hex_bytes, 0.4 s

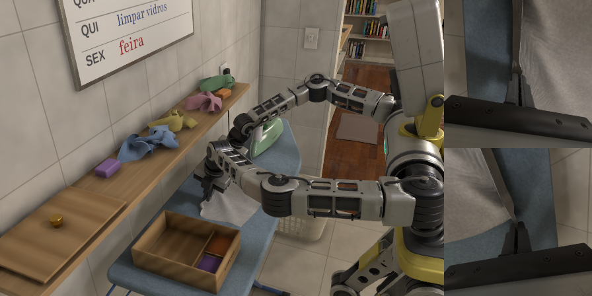R -20 750 1143, -42 91 4, -84 -40 36, 3. L -63 748 975, -21 96 19, 86 27 -43, 2. Base. Camera 1653, -1 50 87, 100 2 0

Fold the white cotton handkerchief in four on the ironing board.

800800800800800800C3C7F97FA803800800800C2C800800800
